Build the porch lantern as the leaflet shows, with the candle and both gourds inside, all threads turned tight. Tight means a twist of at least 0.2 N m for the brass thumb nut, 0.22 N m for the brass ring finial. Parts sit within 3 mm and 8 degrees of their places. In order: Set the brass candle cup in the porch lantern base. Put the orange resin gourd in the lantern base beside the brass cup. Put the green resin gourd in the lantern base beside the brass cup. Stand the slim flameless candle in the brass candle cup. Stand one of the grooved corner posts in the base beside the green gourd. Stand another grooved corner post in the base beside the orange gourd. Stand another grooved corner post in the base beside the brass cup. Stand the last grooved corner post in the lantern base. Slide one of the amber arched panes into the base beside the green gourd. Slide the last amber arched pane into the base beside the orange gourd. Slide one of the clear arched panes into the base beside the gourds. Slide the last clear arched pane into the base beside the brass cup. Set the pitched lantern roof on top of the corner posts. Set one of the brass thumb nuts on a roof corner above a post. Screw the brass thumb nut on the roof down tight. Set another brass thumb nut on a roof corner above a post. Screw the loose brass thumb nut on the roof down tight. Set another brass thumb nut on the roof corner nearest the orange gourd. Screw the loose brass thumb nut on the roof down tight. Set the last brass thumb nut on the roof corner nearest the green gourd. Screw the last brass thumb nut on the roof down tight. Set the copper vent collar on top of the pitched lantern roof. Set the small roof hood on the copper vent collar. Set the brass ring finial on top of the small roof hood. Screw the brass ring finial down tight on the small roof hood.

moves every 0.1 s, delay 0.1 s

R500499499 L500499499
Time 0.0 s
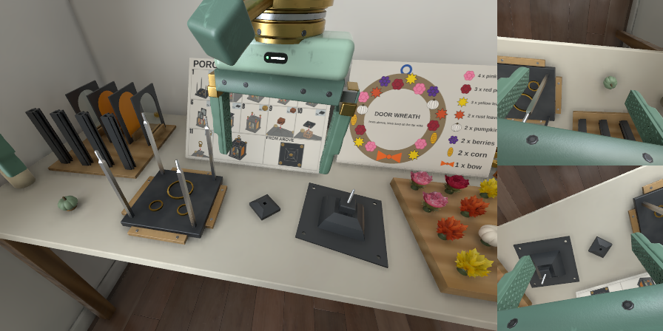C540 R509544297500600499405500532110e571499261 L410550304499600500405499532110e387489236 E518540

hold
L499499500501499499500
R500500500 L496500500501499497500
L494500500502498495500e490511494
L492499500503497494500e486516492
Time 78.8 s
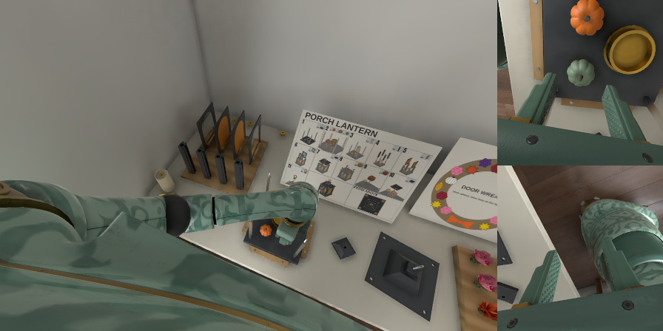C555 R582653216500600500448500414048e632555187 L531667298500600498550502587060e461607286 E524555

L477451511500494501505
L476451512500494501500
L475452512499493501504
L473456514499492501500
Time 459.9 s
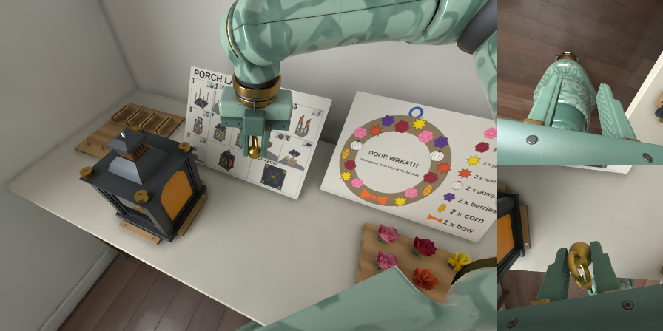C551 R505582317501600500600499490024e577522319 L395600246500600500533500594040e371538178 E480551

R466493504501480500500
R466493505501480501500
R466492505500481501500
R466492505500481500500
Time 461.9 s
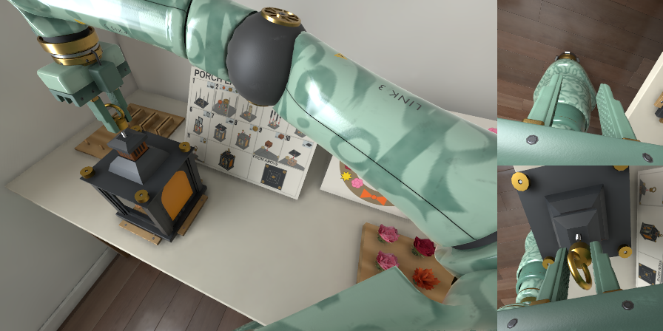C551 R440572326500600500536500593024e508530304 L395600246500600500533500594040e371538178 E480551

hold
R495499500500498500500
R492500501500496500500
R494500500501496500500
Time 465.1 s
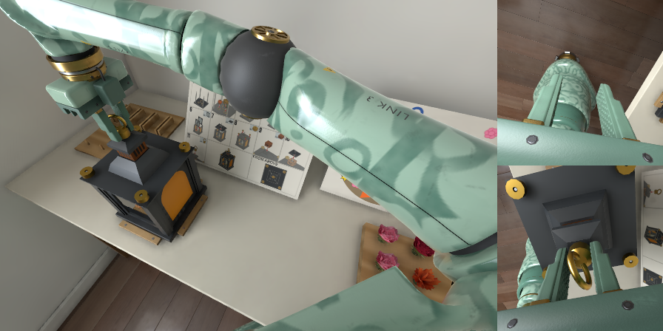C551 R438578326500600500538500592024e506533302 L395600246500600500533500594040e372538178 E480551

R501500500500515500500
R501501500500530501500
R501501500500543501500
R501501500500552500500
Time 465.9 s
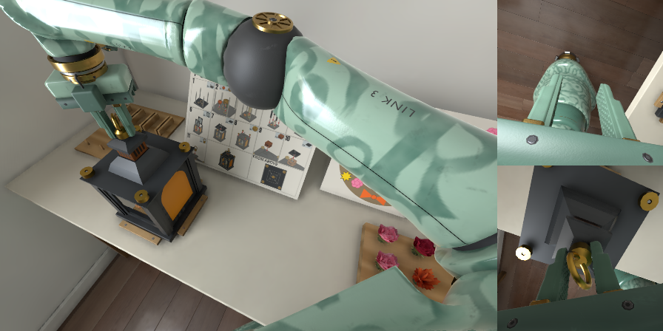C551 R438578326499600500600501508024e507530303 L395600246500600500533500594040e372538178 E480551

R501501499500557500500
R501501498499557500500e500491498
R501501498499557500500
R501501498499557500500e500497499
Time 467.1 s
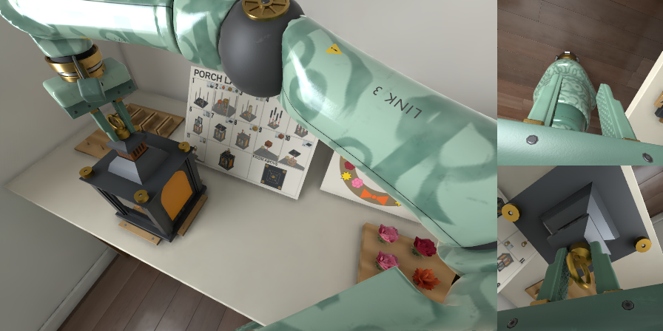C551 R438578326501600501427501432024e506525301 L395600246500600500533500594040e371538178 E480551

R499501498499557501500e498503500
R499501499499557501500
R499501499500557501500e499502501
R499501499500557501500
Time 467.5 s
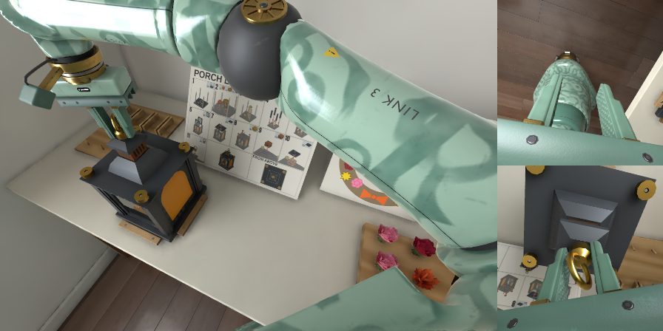C551 R438578326501600500400501508024e506526301 L395600246500600500533500594040e371538178 E480551

R499501499500557501500
R499501499500555501500
R499501500500544501500
R499501500500531501528
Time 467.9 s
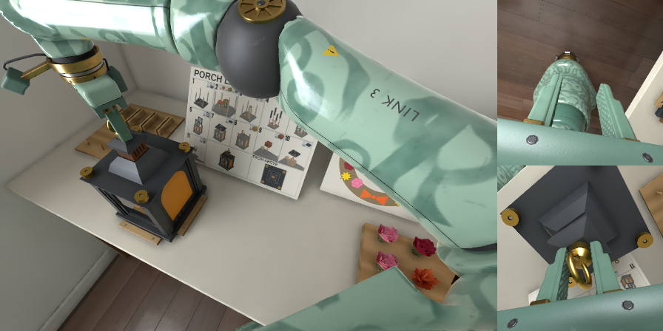C551 R438579326501600500430501571024e506525301 L395600246500600500533500594040e371538178 E480551

R499501500500516501500
R499501500500506500500
hold
R500499499500497500500
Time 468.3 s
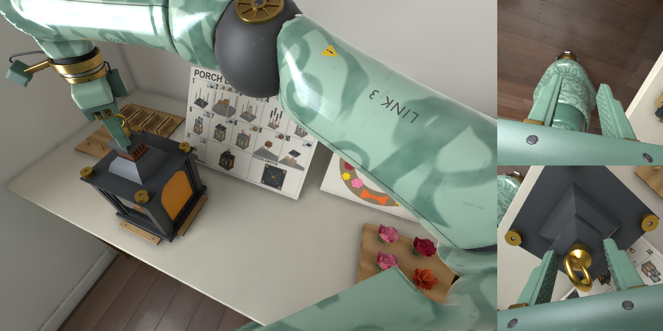C551 R438579326501600499454501589052e506525300 L395600246500600500533500594040e371538178 E480551

R501499499500485500500
R501499499500471500500
R501500500500458500500
R501500500500450500500
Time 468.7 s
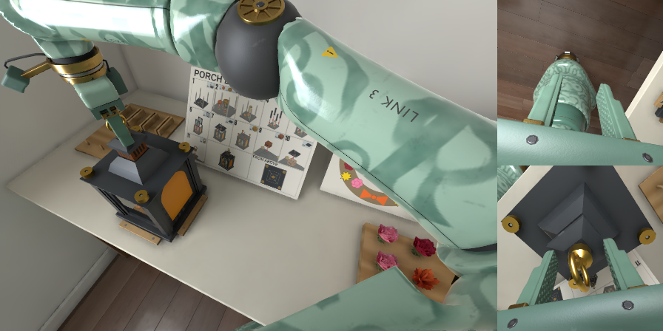C551 R438579326501600499431501572052e506526301 L395600246500600500533500594040e371538178 E480551

R501500500501446500500
R501500499501445500500e502502503
R501500499500445500500
R501499500500445500500
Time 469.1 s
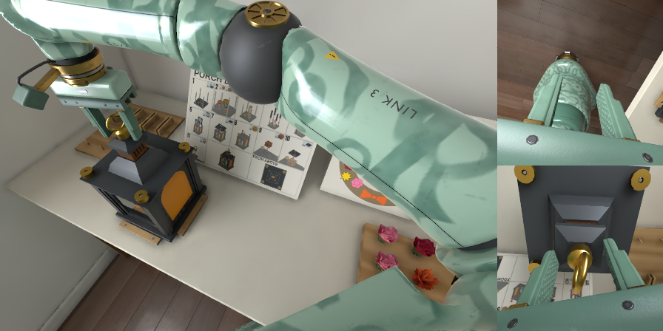C551 R438579326500600500400500503052e506528302 L395600246500600500533500594040e371538178 E480551

R501500500500445500500
R501500500500445499500
R500500500500446499500
R500500499500445500500
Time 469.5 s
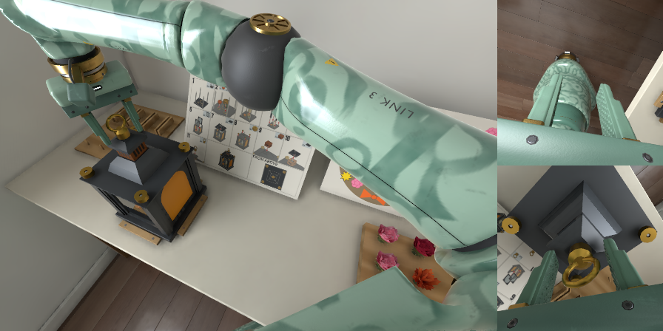C551 R438579326500600500428500431052e506530302 L395600246500600500533500594040e371538178 E480551

R501500499501445500500
R501499500501445500500
R500500500500445500500
R500500499500446500500
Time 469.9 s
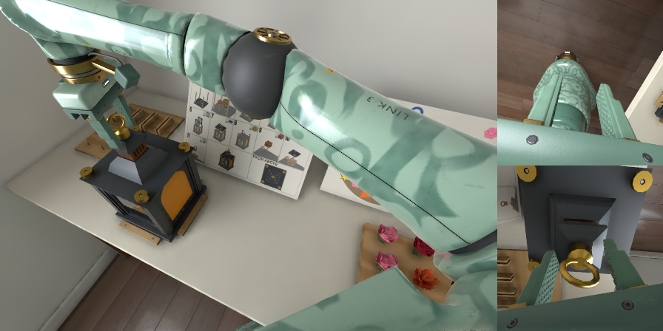C551 R438579326500600500489500401052e506534303 L395600246500600500533500594040e371538178 E480551

R500500499501446500500e500504501
R501499500501446500500
R501499500500445499500
R500500500500447499500
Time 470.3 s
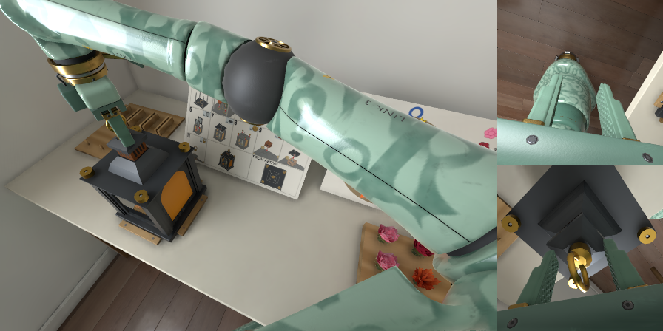C551 R438579326500600500570500429052e506536303 L395600246500600500533500594040e371538178 E480551

R500500500500457500500
R500500499500471500500
R501500499500484500500
hold
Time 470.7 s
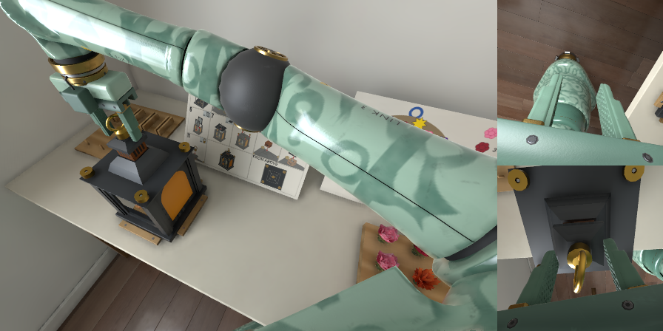C551 R438579326500600500597500474052e505538302 L395600246500600500533500594040e371538178 E480551

hold
R500499500
hold
hold
R500499499500500500467
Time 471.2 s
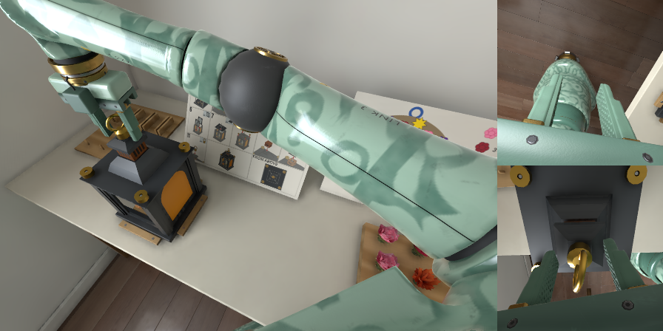C551 R438579326500600500598500479052e505538302 L395600246500600500533500594040e371538178 E480551

R500499499500503500500
R501499499500515500500
R501499499500528501500
R501499499500541500500
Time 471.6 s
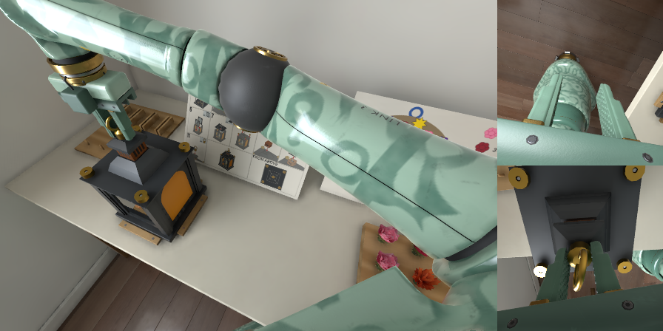C551 R438579326500600500596500470025e505538302 L395600246500600500533500594040e371538178 E480551

R501499499500551500492
R501499499500555500500
R501499499500556500500e502491501
R501499499500555500500
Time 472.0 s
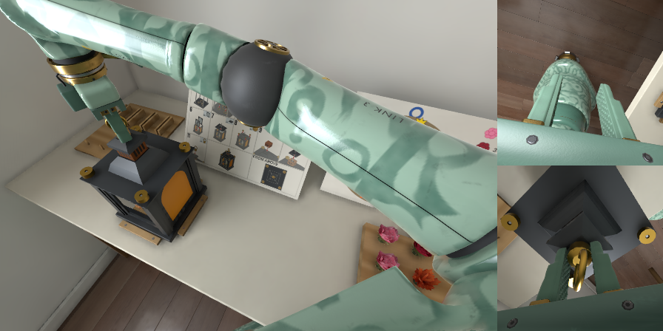C551 R438579326500600500564500423024e506536302 L395600246500600500533500594040e372538178 E480551

R501499499500555500500
R502499499500555500500
R502499498500556500500
R502499498500556500500
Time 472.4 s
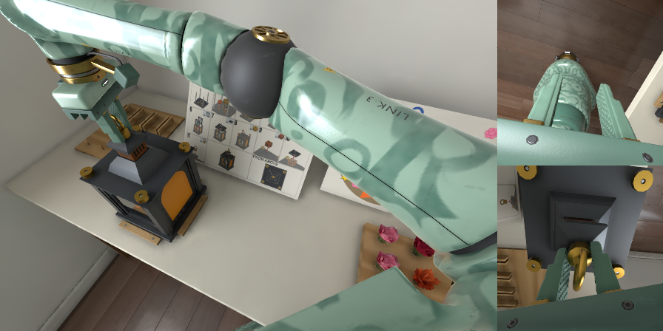C551 R438579326500600500481500402024e506533302 L395600246500600500533500594040e372538178 E480551

R501499498500556500500
R501499498500555500500
R501499497500556501500e502489501
R501499497500555501500
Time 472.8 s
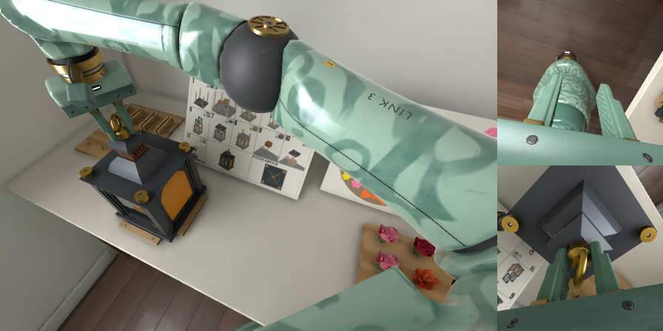C551 R438579326501600500416501446024e506531302 L395600246500600500533500594040e371538178 E480551

R501499497499555501500
R501499497499555500500
R500499497499556500500
R500499497499555501500
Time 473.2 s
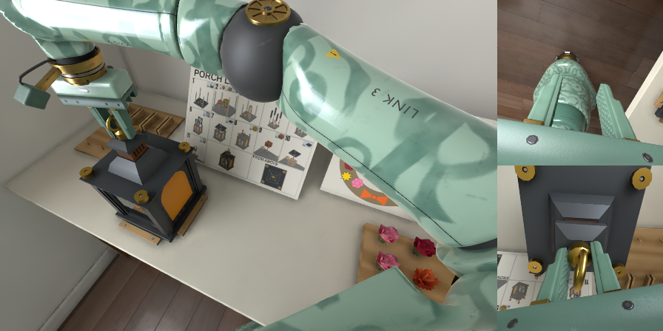C551 R438579326501600500401500512024e507527302 L395600246500600500533500594040e372538178 E480551

R500499497500553501500
R500499497500543500500
R499499497500530500528
R499499497500516501500
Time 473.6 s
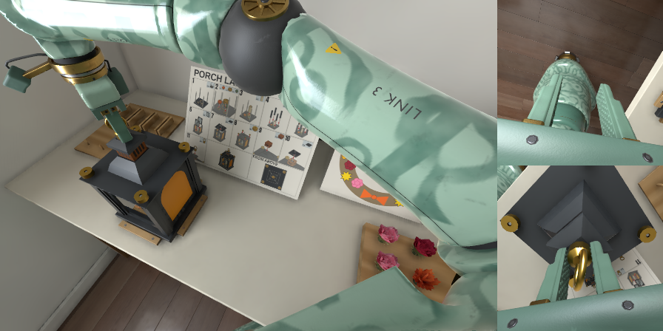C551 R439579326501600500437500578024e506525301 L395600246500600500533500594040e371538178 E480551

hold
R501499500500501500500
R501499501500498500500
R500499500500486500500
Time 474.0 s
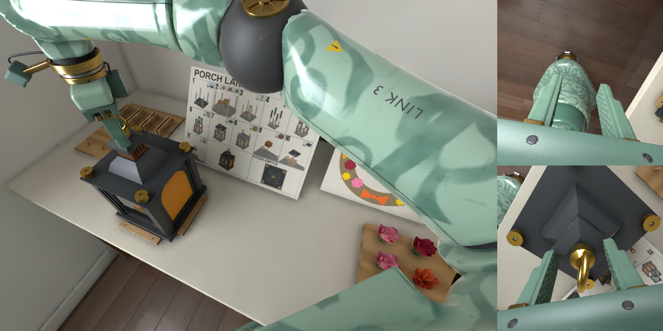C551 R438579326500600500454500589052e507524301 L395600246500600500533500594040e371538178 E480551

R500500499500471500500
R501500499500458500500e500502501
R501500500500450500500
R501500500500447500500
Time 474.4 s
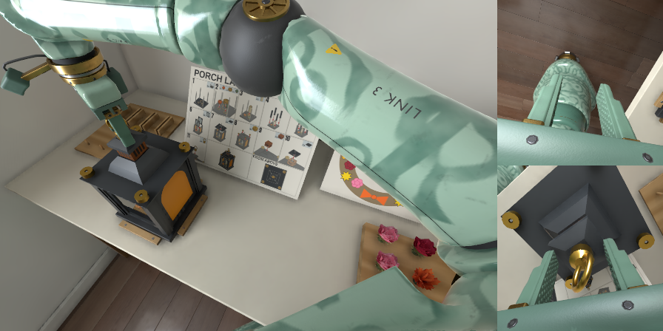C551 R438579326500600500431500572052e507525302 L395600246500600500533500594040e371538178 E480551

R500500500500445499500
R500499500501445499500
R500500499501445500500
R501500499500446500500
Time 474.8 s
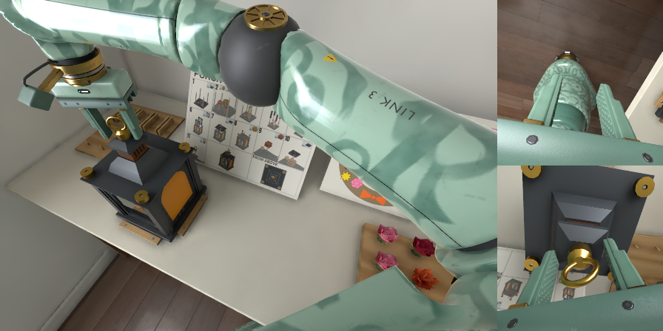C551 R438579326501600500400501493052e506529302 L395601246500600500533500594040e371538178 E480551

R501500500500446500500
R501500500500445500500
R501500500500446500500
R500499499501445500500
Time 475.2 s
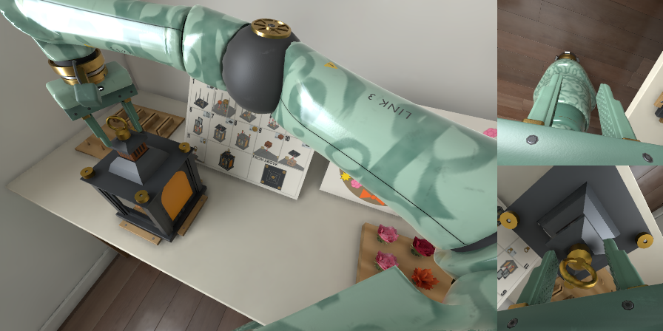C551 R438579326500600500434500424052e507532303 L395600246500600500533500594040e371538178 E480551

R500499499501445500500e499503501
R500499500501445499500
R501500500500446499500
R500500499500446500500
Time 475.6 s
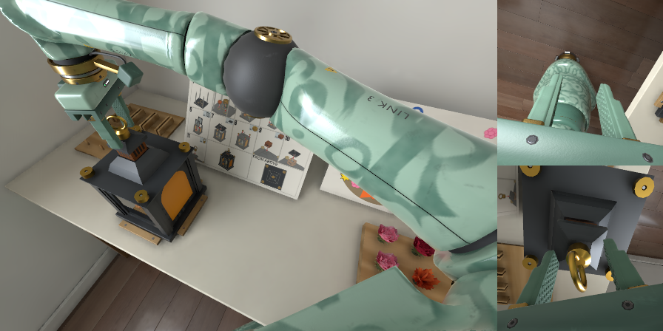C551 R438579326500600500508500400052e506534303 L395600246500600500533500594040e371538178 E480551

R500500500500446500500
R500499500501446500500
R500500499501445500500
R501500500500445500500
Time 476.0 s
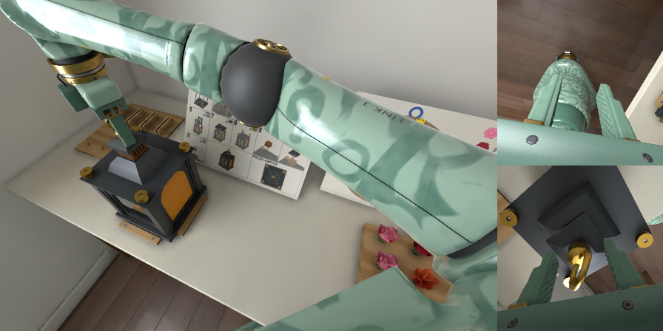C551 R438579326500600500576500435052e506537302 L395600246500600500533500594040e371538178 E480551

R501500500500446500500
R500500499500446500500
R500499499501445500500
R500500500501445500500
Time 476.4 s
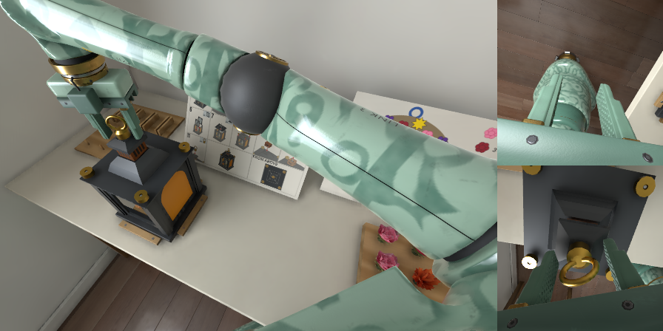C551 R438579326500600500600500509052e505539302 L395600246500600500533500594040e371538178 E480551

R500500500500445500500
R501500500500446500500
R500499499500448500500e501498500
R500499499500457500500
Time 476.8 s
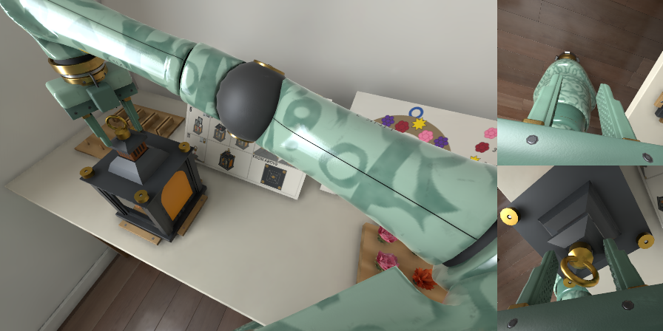C551 R438579326500600499564501577052e504541301 L395600246500600500533500594040e371538178 E480551

R501499500501470500500
R501500500500484500500
hold
hold
